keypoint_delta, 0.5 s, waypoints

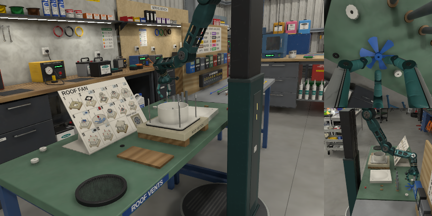R 5 362 1707, 0 100 0, -48 0 -88, 36, tips 0 -26 152, 23 13 152, -23 13 152. Base. Camera 1233, -2 26 97, 100 6 0

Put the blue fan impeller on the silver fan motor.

R498549499504500503499500495t500500500i500500500m500500500 B500500500
